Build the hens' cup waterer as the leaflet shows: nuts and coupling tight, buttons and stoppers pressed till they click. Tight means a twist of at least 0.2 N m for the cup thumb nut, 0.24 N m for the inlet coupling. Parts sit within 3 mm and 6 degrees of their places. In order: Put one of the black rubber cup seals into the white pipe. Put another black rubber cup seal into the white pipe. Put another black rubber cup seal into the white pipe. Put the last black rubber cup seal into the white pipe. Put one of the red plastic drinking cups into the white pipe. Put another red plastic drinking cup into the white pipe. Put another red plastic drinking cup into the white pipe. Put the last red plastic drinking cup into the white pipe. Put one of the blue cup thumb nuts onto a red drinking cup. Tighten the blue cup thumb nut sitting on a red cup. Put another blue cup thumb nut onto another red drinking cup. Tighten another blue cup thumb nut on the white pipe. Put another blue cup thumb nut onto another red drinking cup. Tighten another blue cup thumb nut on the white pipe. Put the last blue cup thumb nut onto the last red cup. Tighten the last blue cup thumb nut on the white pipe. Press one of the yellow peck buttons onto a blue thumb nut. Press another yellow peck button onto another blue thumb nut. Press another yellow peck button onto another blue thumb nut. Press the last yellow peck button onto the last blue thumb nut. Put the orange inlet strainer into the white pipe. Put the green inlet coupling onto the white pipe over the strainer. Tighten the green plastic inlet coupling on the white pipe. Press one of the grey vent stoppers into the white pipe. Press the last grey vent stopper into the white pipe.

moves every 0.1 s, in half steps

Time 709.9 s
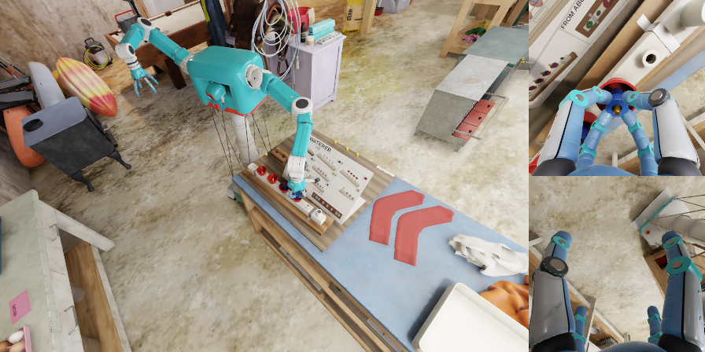C551 R303650563500600499583499445126t500427623i572500623m500572623r428500623e306595636 L512722401500600501557501418021t500518621i517500621m500483621r483500621e524654470

L502498500498606498500
L502498500498606498500
L502498500498606500500
L502498500498608500500
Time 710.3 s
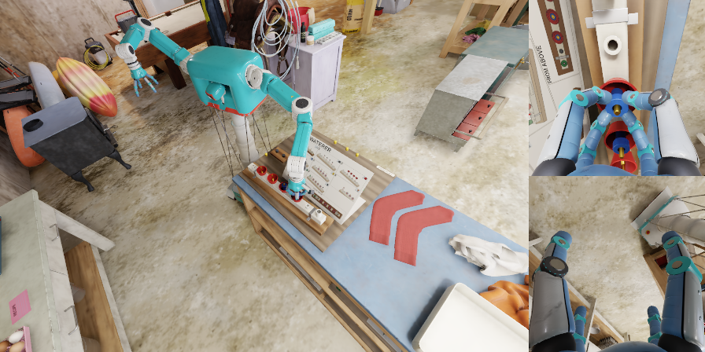C551 R303650563500600499583499445126t500427623i572500623m500572623r428500623e306595636 L512722401500600500480500402021t500518621i517500621m500484621r483500621e525654470

L502498500498606500500
L500498500498606500500
L500498500498606500500
L500498500500608500500
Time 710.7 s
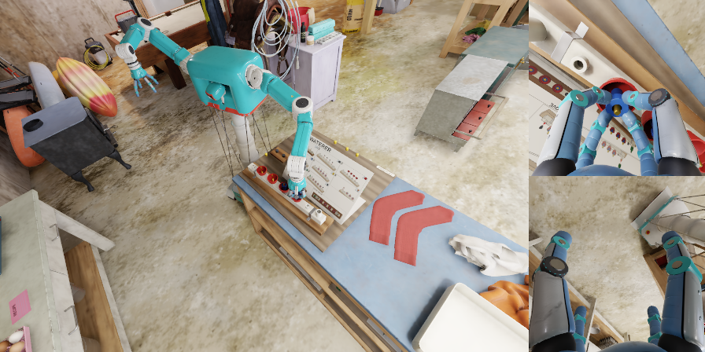C551 R303650563500600499583499445126t500427623i572500623m500572623r428500623e306595636 L512722401500600500416500446021t500518621i517500621m500484621r483500621e525653470

L500498500500608500500
L500500500498606500500
L500498500498606500500
L500498500498606500500
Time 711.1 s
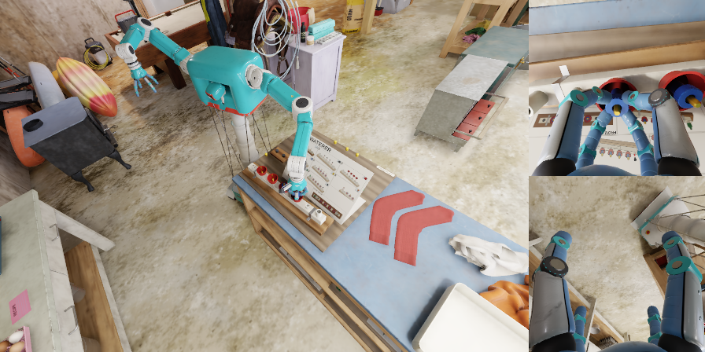C551 R303650563500600499583499445126t500427623i572500623m500572623r428500623e306595636 L512722401500600500403500524021t500518621i517500621m500484621r483500621e525653470

L500500500498606500500
L500498502498606500500
L500498502500606500500
L500500500500606498500
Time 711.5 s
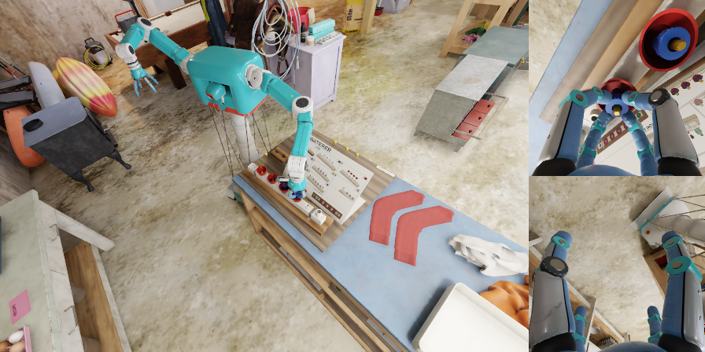C551 R303650563500600499583500445126t500427623i572500623m500572623r428500623e306595636 L512722400500600500450500587021t500518621i517500621m500484621r483500621e525653470

L500498502498606498500
L500498502498580500500
L500500502500536500500
L500498502
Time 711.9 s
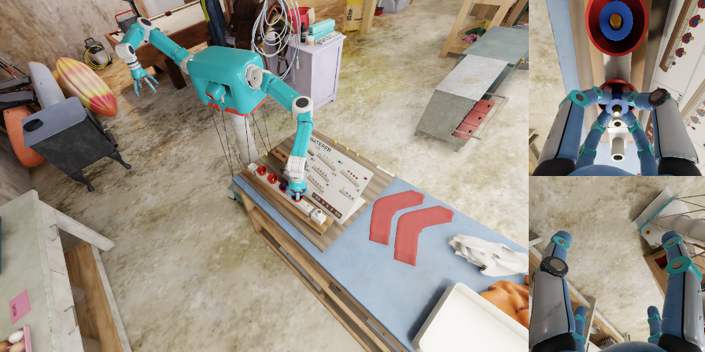C551 R303650563500600499583499445126t500427623i572500623m500572623r428500623e306595636 L512722400500600499504501600021t500518621i517500621m500484621r483500621e525653470

hold
Li483500491m500516491r517500491
L500498502500498500500t500495498i492500496m500508496r508500496
L500498502500494500500t500501500i500500501m500500501r500500501
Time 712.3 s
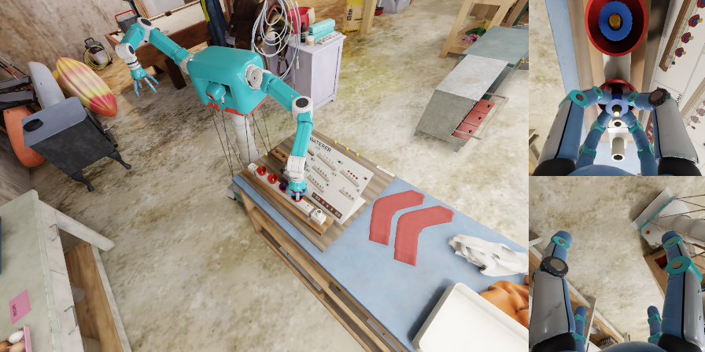C551 R303650563500600499583499445126t500427623i572500623m500572623r428500623e306595636 L512722400500600499503501600022t500518621i518500621m500483621r483500621e525653470

L500498502500482502500t500502500i501500500m500499500r498500500
L500500502500468502500i501500500r499500500
L502500502502438500500m500500499
L502500500502406500500
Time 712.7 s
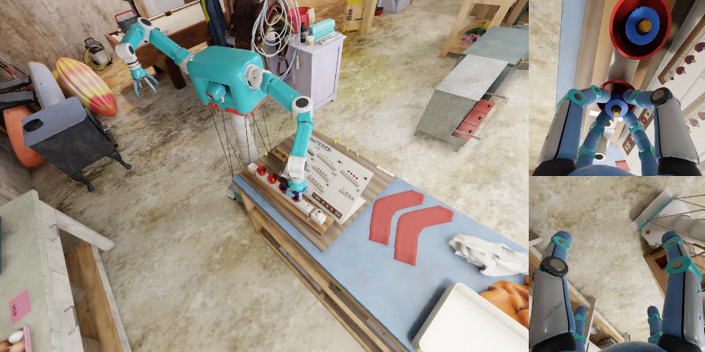C551 R303650563500600499583499445126t500427623i572500623m500572623r428500623e306595636 L512722401500600500476500597026t500520621i520500622m500481622r481500622e525653470

L500498500502388500500
L500496500500382500500t500499500e500508502
L500496500500382500500t500500501i501500500m500498500r499500500
L500498502500382502500r499500500
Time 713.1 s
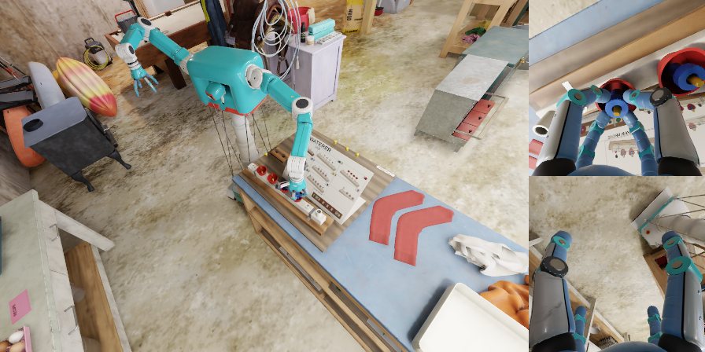C551 R303650563500600499583500445126t500427623i572500623m500572623r428500623e306595636 L512722400500600500406500534026t500520622i520500622m500480621r480500622e525654470

L500496500500382502500r499500500
L502496500502382500500t500501500i501500500m500499500r499500500
L502498502502382500500t500502501i502500501m500498501r498500501
L500498502500382500500t500503501i502500501r498500501
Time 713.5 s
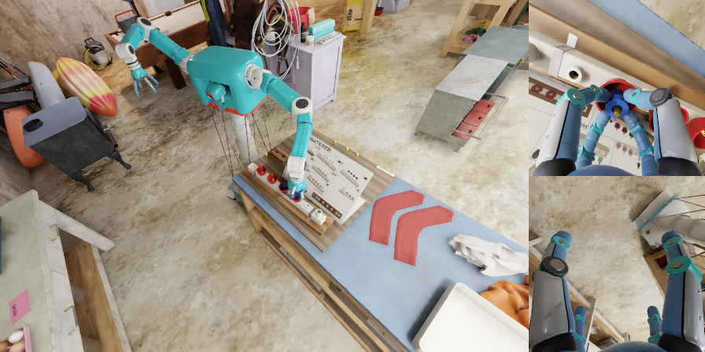C551 R303650563500600499583499445126t500427623i572500623m500572623r428500623e306595636 L512722401500600500415500448029t500521622i521500622m500479622r479500622e525654470

L500496500500382500500i502500501r498500501
L502496500502382502500m500498501r498500501
L500498502502380502500t500501500
L500498502502380500500i501500500
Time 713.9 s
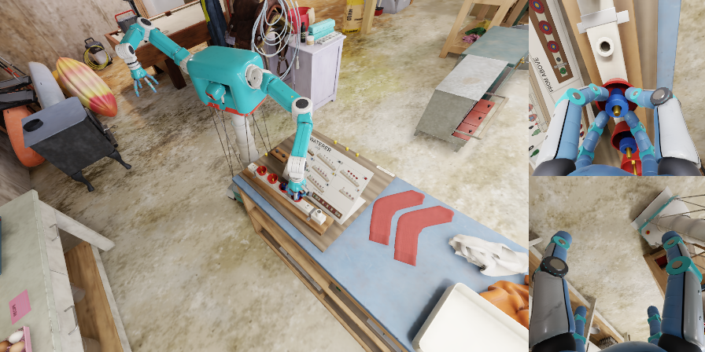C551 R303650563500600499583499445126t500427623i572500623m500572623r428500623e306595636 L512722401500600501488500401033t500523623i522500623m500477623r477500623e525654470

L500498500500382500500
L500498500500382500500
L502498502502382500500
L502496502502382502500
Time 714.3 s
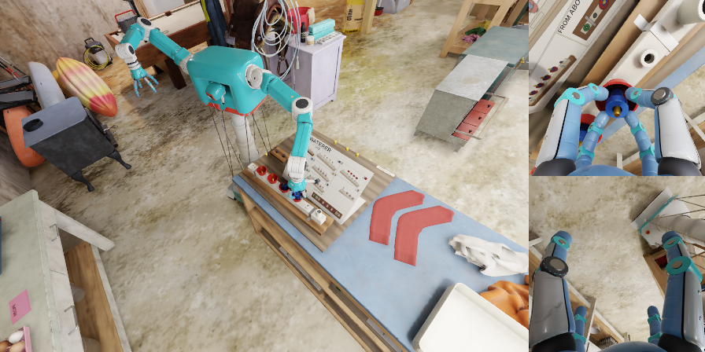C551 R303650563500600499583499445126t500427623i572500623m500572623r428500623e306595636 L512722401500600500570500428033t500523623i523500623m500477623r477500623e525654470

L500498500500382502500
L500498500502382500500
L500498502502382500500
L500498502502382500500
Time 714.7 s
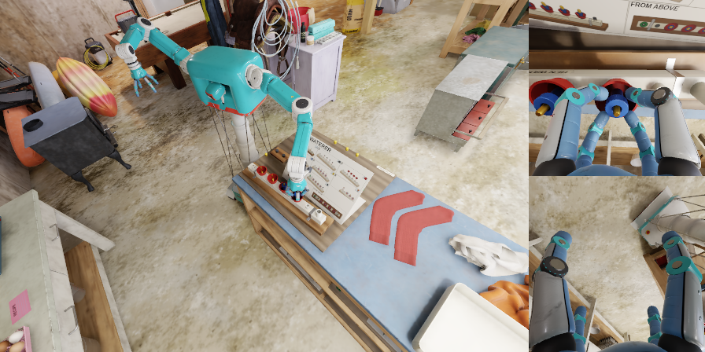C551 R303650563500600499583499445126t500427623i572500623m500572623r428500623e306595636 L512722401500600500600500509033t500523623i523500623m500477623r477500623e525654470

L502496500502382502500e500508502
L500496500500382502500
L500498502500412500500
L502498502500460500500
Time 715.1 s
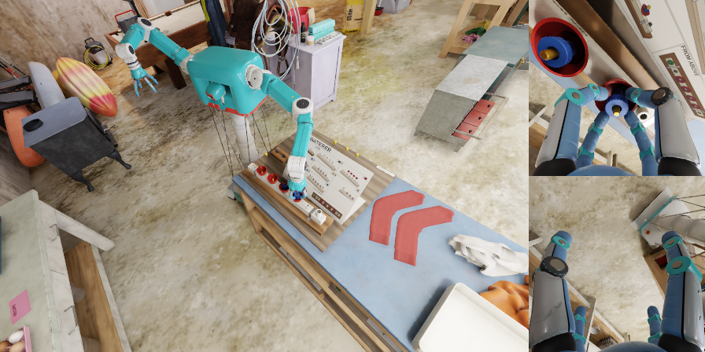C551 R303650563500600499583500445126t500427623i572500623m500572623r428500623e306595636 L512722401500600500568500573033t500523623i523500623m500477623r477500623e525655471

hold
L500498500
Lr501500500
L500496500500502500500t500496500i496500500m500504500r505500500
L500496500500506500500
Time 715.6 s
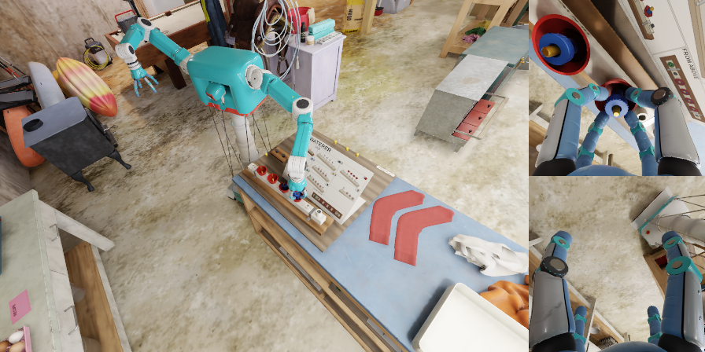C551 R303650563500600499583499445126t500427623i572500623m500572623r428500623e306595636 L512722400500600500568501574032t500523623i523500623m500477623r478500623e525655470

L500498502500518500500t500496500m500505500r505500500
L500498502500532500500t500496500i496500500m500505500r505500500
L502498502500558500500t500496500i496500500m500505500r505500500
L500498500500588500500t500496500i496500500m500505500r501500499
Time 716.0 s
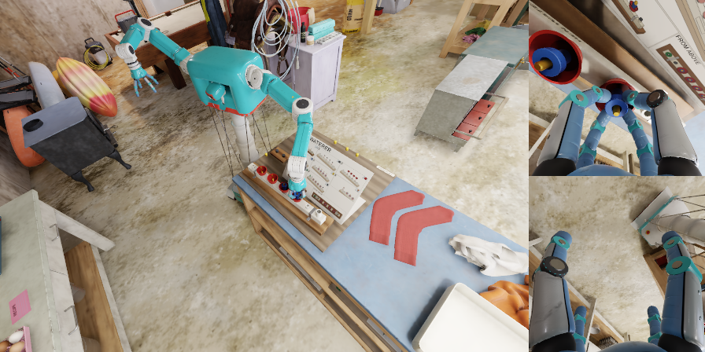C551 R303650563500600499583500445126t500427623i572500623m500572623r428500623e306595636 L512722400499600500585500553023t500518623i519500623m500482624r482500624e525655470

L500498500498604498500t500497499i496500498m500505498r506500497
L500500502498608498500t500492496i487500494m500514493r515500493
L500500502498610500500t500487492i481500489m500520488r522500488
L500498500500610500500t500489494i485500492m500516491r517500491
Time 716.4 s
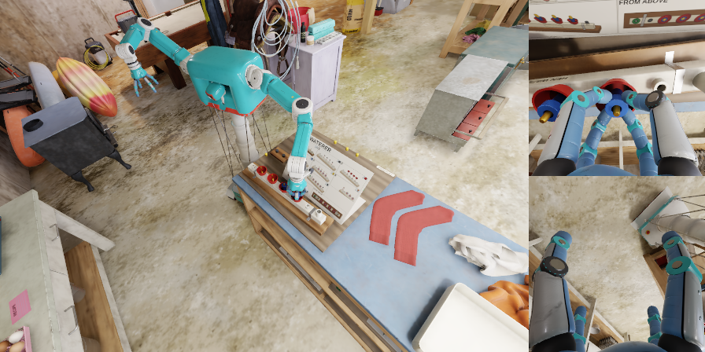C551 R303650563500600499583499445126t500427623i572500623m500572623r428500623e306595636 L512722400500600500597500476020t500517623i517500623m500483623r484500623e525655470

L502498502498610500500t500488494i483500491m500517490r519500490
L502496502498610500500t500490495i486500493m500515492r516500492
L502496502498610498500
L502498502498608498500t500489494i484500492m500517491r519500490
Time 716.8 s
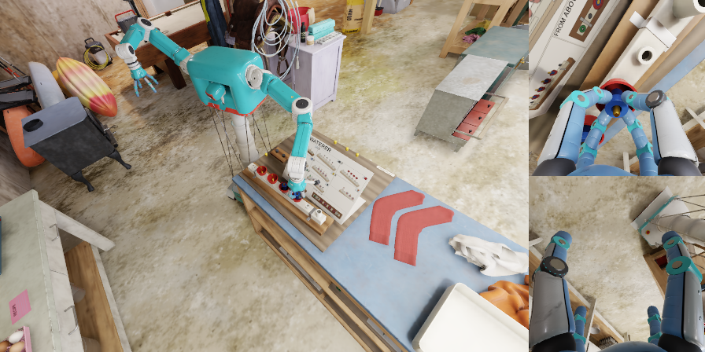C551 R303650563500600499583499445126t500427623i572500623m500572623r428500623e306595636 L512722400500600500547500412020t500517623i517500622m500483623r484500623e525654470

L502496502498608500500t500488494i483500491m500518490r520500489
L502496502500608500500t500487493i482500490m500519489
L502498500500610498500t500486492i480500489m500521488r523500487
L502496500498610498500
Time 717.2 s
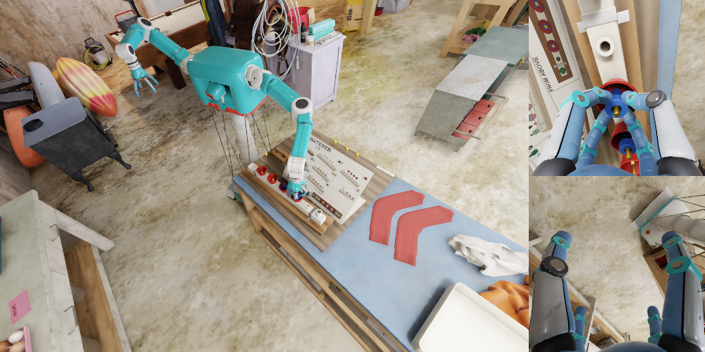C551 R303650563500600499583499445126t500427623i572500623m500572623r428500623e306595636 L512722400500600501467501406020t500516622i517500622m500483622r484500623e524654470

L502496502498610500500
L502496500498610500500
L502496500498608500500
L502496500498608500500
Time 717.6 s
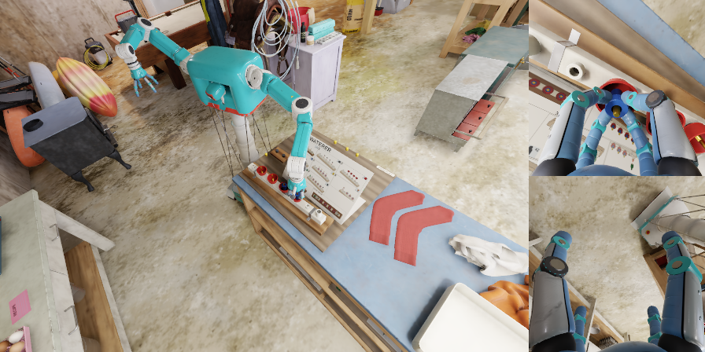C551 R303650563500600499583499445126t500427623i572500623m500572623r428500623e306595636 L512722401500600500408500460020t500516622i517500622m500484622r484500623e525654470

L502496500498610500500
L502496500498610500500
L502496500498610500500
L500496500498610500500
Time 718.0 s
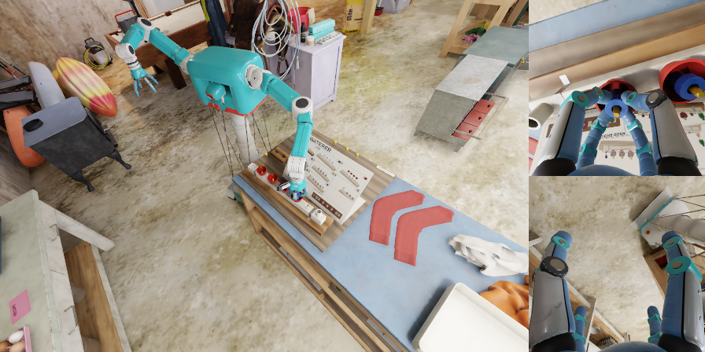C551 R303650563500600499583499445126t500427623i572500623m500572623r428500623e306595636 L512722401500600500409500541020t500516622i517500622m500484622r484500623e525653470

L500496500498608500500
L500496500498610500500
L500496500498610500500t500490495i486500493m500515493r516500492
L500496500498608500500
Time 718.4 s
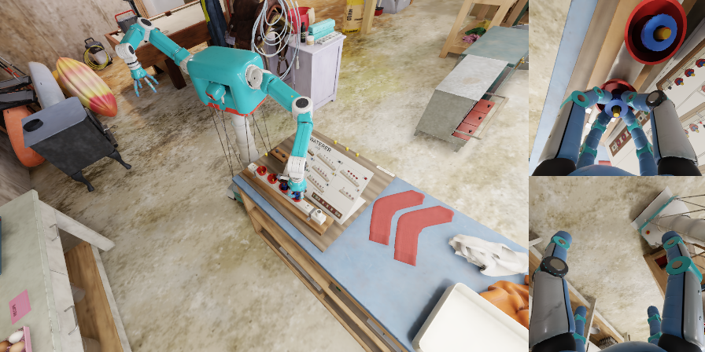C551 R303650563500600499583500445126t500427623i572500623m500572623r428500623e306595636 L512722401500600500469500595020t500516622i517500622m500484622r484500623e525653470

L500496500498580500500
L500498500500536500500
hold
hold
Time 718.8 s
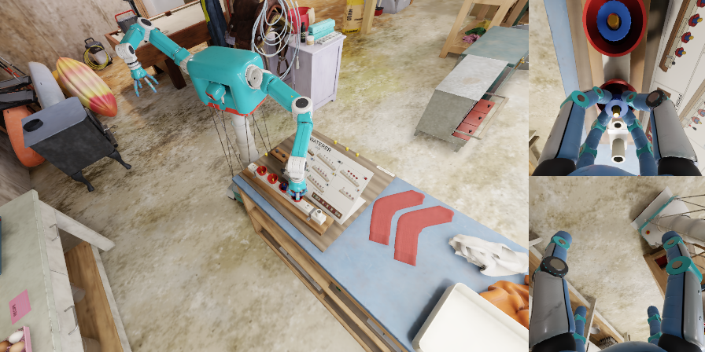C551 R303650563500600499583499445126t500427623i572500623m500572623r428500623e306595636 L512723401500600500504500600020t500517622i517500622m500483623r484500623e525653470

L500496500500498500500t500493497i489500495m500511495r511500495
L500496500500492500500t500498499i497500499m500503499r503500499
L500498500500476500500t500501500i501500500m500499500r499500500
L500498500500456500500t500502500i502500500m500498500r498500500
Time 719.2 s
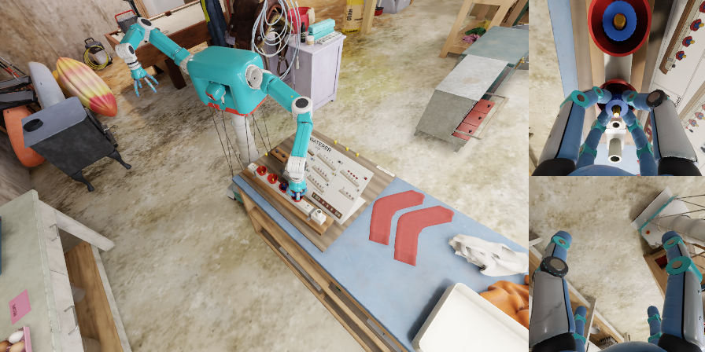C551 R303650563500600499583499445126t500427623i572500623m500572623r428500623e306595636 L512722400500600500499500600022t500518623i518500623m500483623r483500623e525653470

L500498502500426500500t500503500i503500500m500497500r497500500
L500498502500398502500t500503500i504500500m500496500r497500500
L500498502502384502500t500503500r497500500
L500498502502382500500i502500500e498508500
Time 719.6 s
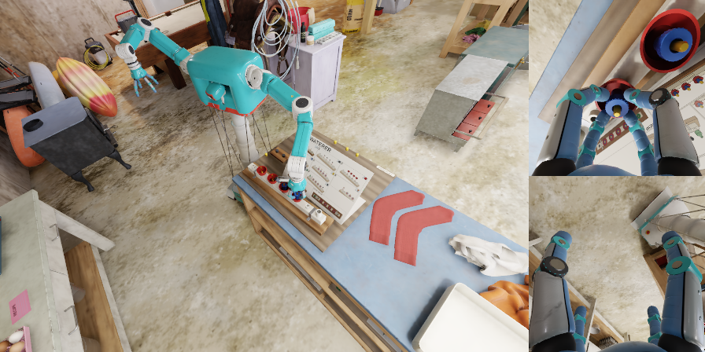C551 R303650563500600499583499445126t500427623i572500623m500572623r428500623e306595636 L512722400500600500432500573029t500521623i522500623m500479623r480500623e525653470

L500498500502382500500m500498500r497500500
L502498500502382500500
L502496500500382500500t500501500i501500500
L500498502500382500500m500499500
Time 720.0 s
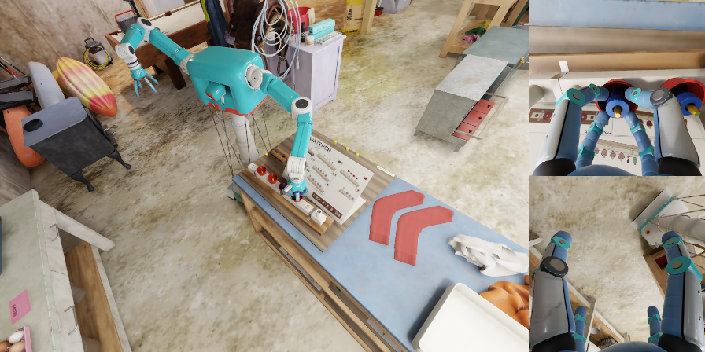C551 R303650563500600499583499445126t500427623i572500623m500572623r428500623e306595636 L512722400500600500400500493032t500523623i523500623m500477623r477500624e524654470

L500498502500382502500
L500498502502380502500
L502496502502380500500
L500496500502382500500
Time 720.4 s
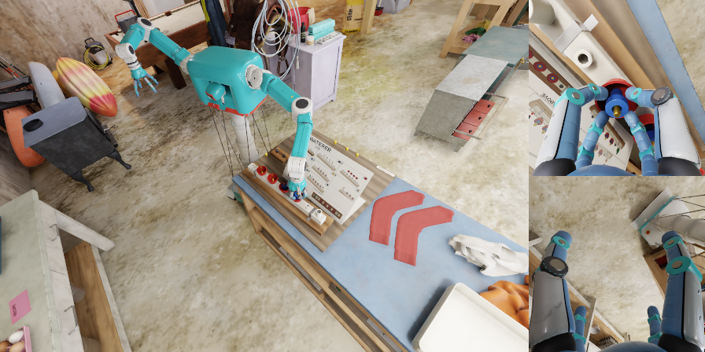C551 R303650563500600499583499445126t500427623i572500623m500572623r428500623e306595636 L512722401500600500444500417033t500523623i523500623m500477623r477500624e525654470

L500498500500382500500
L500498502500382500500
L502498502502382500500
L502498500502382502500
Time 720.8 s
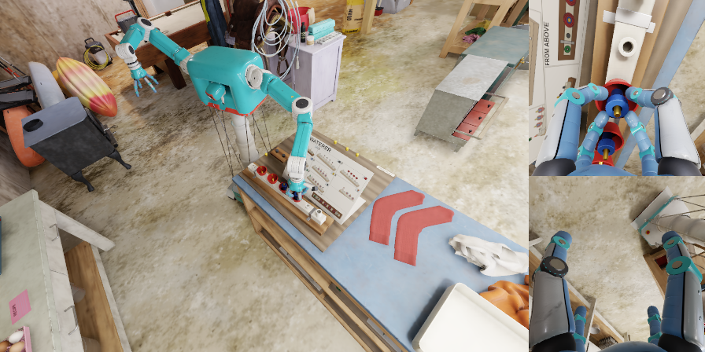C551 R303650563500600499583499445126t500427623i572500623m500572623r428500623e306595636 L512722401500600500529500404033t500523623i523500623m500477623r477500624e525654470

L500498500502382502500
L500496502502382500500e500508502
L500496502502382500500
L500498500500382500500
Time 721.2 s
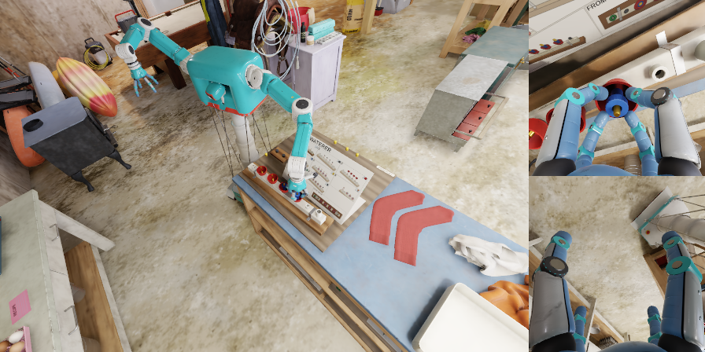C551 R303650563500600499583499445126t500427623i572500623m500572623r428500623e306595636 L512722401500600501593501463033t500523623i523500623m500477623r477500624e525655470

L500500500500382500500
L500498502502382500500
L502498502502382502500
L500498500500390502500
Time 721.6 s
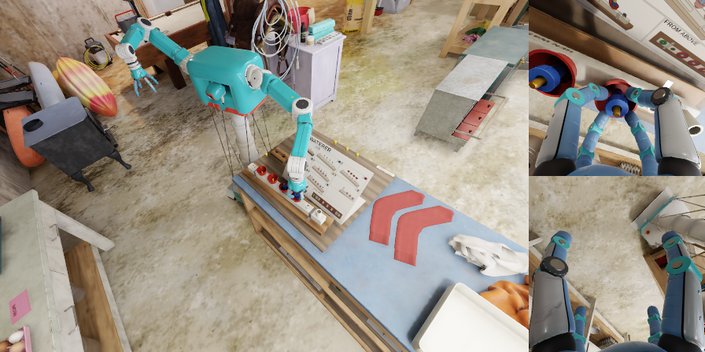C551 R303650563500600499583499445126t500427623i572500623m500572623r428500623e306595636 L512722401500600500587500549033t500523623i523500623m500477623r477500624e525655470

L500498500500430500500
hold
hold
hold
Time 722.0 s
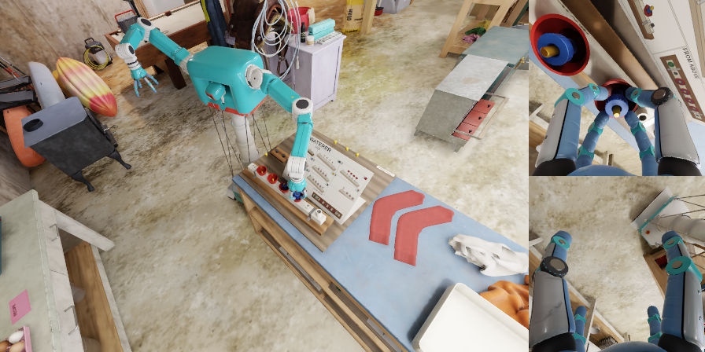C551 R303650563500600499583499445126t500427623i572500623m500572623r428500623e306595636 L512723400500600500568500573033t500523623i523500623m500477623r477500624e525655470

L502496502500504500500t500495500i496500500m500505500r506500500
L500496502500508500500
L500498502500522500500t500495500i496500500m500505500
L500498500500542500500t500495500i495500500m500505500r506500499
